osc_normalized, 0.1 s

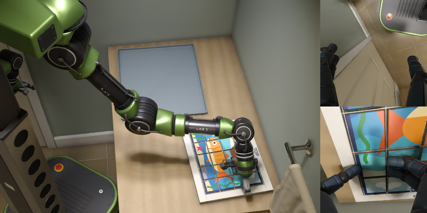R 243 -768 823, 0 0 -100, 76 65 0, 44, tips 0 -31 129, 12 30 130, -12 30 131. L 156 225 764, 21 1 -98, -98 -5 -21, 126, tips 0 75 145, 12 -74 147, -12 -74 147. Base. Camera -559 -908 2253, 53 31 -79, 51 -86 0

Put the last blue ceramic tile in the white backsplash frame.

[0.005, 0.003, 0.050, 0.001, 0.000, 0.007, 0.28, 0.000, -0.014, 0.012, 0.000, 0.012, 0.010, 0.000, 0.012, 0.010, 0.000, 0.000, 0.000, 0.000, 0.000, 0.000, -1.00, 0.000, 0.000, 0.000, 0.000, 0.000, 0.000, 0.000, 0.000, 0.000, 0.000, 0.000, 0.000]
